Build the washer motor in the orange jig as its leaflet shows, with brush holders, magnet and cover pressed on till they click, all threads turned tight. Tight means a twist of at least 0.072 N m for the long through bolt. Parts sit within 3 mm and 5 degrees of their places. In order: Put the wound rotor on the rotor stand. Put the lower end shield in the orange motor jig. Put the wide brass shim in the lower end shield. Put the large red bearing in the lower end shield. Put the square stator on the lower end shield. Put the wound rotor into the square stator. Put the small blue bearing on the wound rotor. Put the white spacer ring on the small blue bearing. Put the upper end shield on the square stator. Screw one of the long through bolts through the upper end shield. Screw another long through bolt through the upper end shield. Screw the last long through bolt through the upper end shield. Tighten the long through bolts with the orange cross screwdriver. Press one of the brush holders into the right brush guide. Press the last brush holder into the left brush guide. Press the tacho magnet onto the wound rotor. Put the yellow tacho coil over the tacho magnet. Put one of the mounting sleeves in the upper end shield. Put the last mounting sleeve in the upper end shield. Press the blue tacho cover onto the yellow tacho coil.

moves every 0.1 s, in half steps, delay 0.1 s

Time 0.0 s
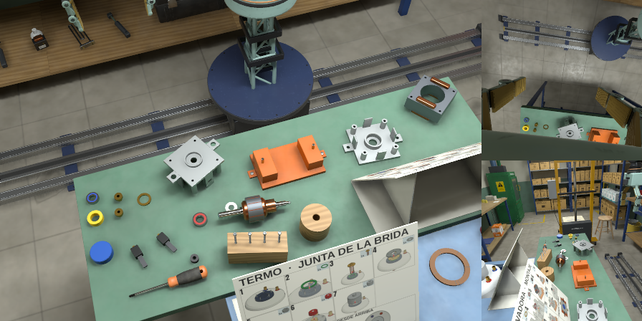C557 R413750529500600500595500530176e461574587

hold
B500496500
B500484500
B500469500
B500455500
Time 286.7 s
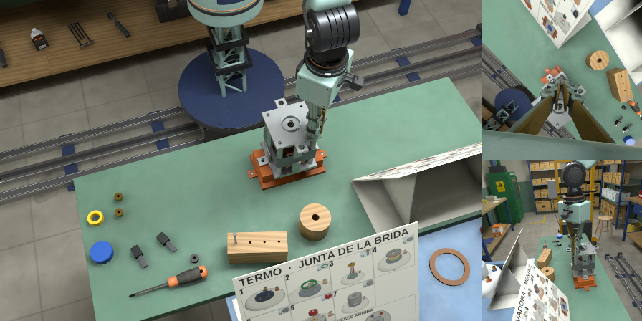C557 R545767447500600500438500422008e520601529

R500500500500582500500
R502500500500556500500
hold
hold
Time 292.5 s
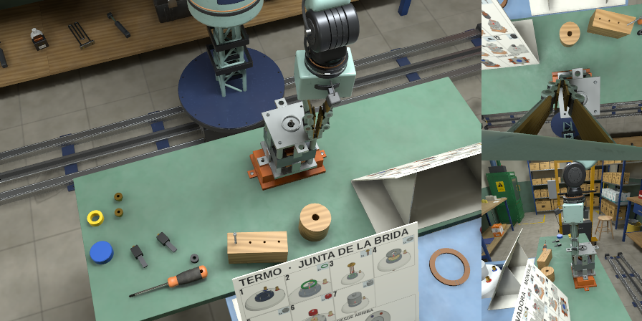C557 R545767447500600500400500494008e520601529

hold
R502500500500516500500
R502500500500548500500
R502500500500576500500
R502500500500586500500
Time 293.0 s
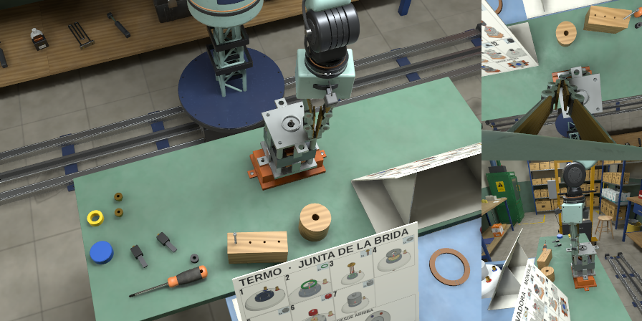C557 R545767447500600500400500508007e520601529

R502500500500588500500
R502500500500588500500
R502500500500588500500
R502500500500586498500
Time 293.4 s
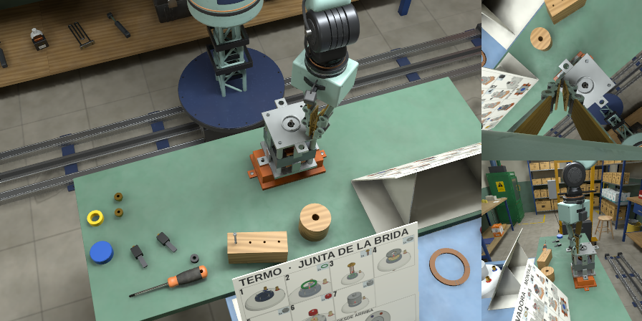C557 R545767447500600500424499565007e520601529

R502500500500588500500
R502500500500588500500
R504500500500588500500
R504500500500588498500
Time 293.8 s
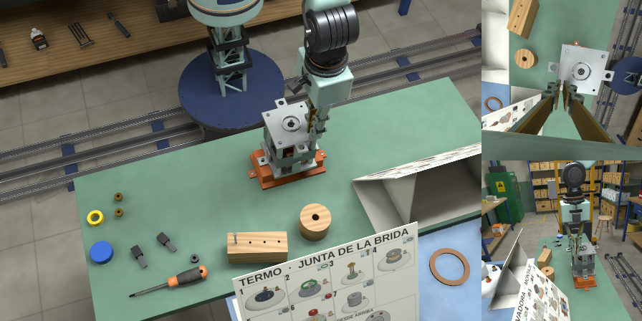C557 R545767448500600500476500597007e520601529

R504500500500588500500
R502500498500586500500
R504500498500586500500
R502500498500588498500
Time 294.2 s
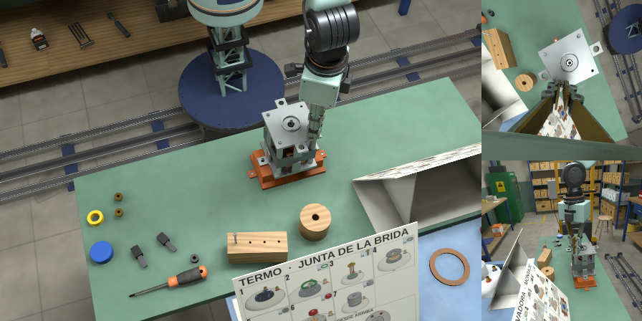C557 R545767448499600500537500593007e520601529

R504500498498588498500
R502500498498588498500
R504500498500588500500
R502500498500588500500
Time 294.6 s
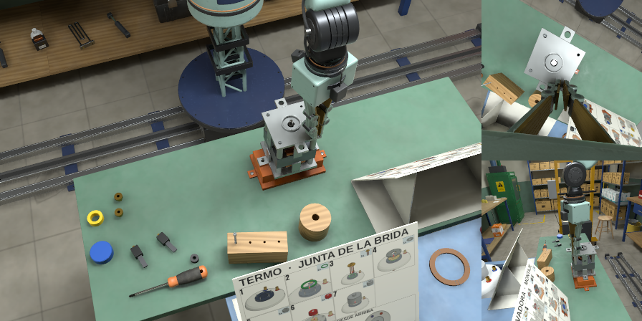C557 R545767448500600500584500554007e520601529

R502500498500588498500
R502500498498586498500
R502500498498588500500
R502500498500588500500
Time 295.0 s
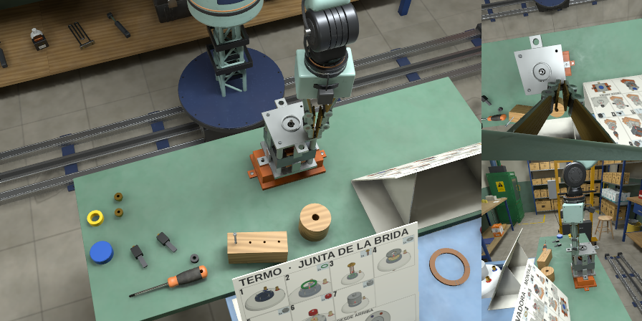C557 R545767448500600500600500495007e520601529

R502500498500588500500
R502500498500588498500
R502500498498588500500
R500500498498588500500
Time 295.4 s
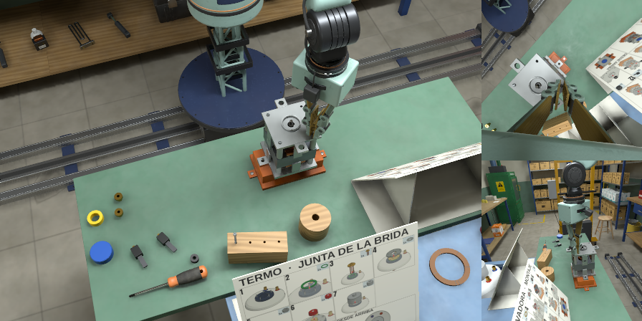C557 R545767448500600501578501437007e520601529

R500500498498588498500
R500500498500586498500
R500500498500586498500
R500500498500586500500
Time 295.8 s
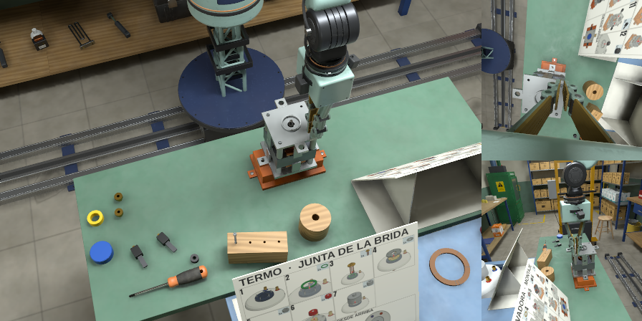C557 R545767448500600500519500402007e520601529

R500500498500586500500
R500500498500586500500
R500500500500586500500
R500500500500588500500
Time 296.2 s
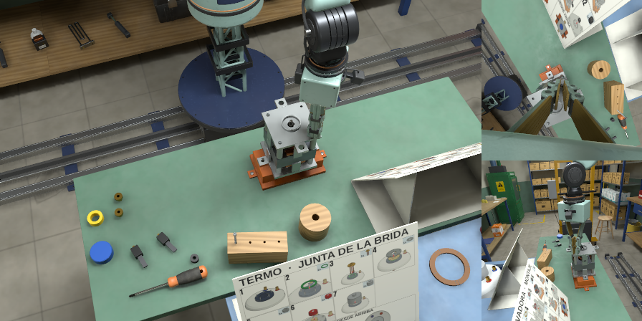C557 R545767448500600500465500406007e520601529

R500500500500588500500
R500500500500582500500
R500500500500554500500
R500500500500522500500
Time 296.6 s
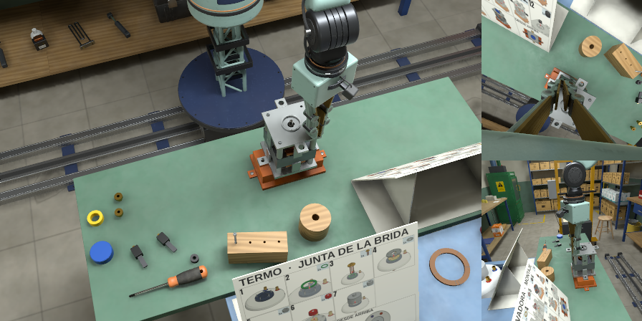C557 R545767447500600500417500444007e520601529

hold
hold
R500500500500500500510
R500500500500500500507
hold
